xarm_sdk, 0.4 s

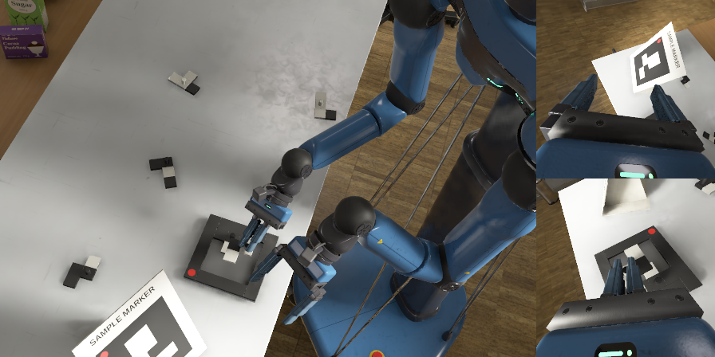R 463 -69 80, 68 42 -61, 52 -86 -1, 11. L 513 163 332, 74 20 -64, 26 -97 0, 94. Base. Camera 823 633 1662, -25 -46 -85, -93 37 8
right.set_servo_cartesian([463.1, -68.8, 80.0, -179.0, -52.7, 30.4])
right.set_gripper_position(98)
left.set_servo_cartesian([513.4, 163.5, 331.8, 180.0, -50.0, 15.1])
left.set_gripper_position(850)
base.move(0.0, 0.0, 0.0)

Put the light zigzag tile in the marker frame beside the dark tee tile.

right.set_servo_cartesian([449.8, -62.0, 54.9, -179.8, -53.0, 30.1])
right.set_gripper_position(0)
left.set_servo_cartesian([513.8, 163.4, 331.6, 180.0, -49.9, 15.1])
base.move(-0.1, 0.1, 0.0)
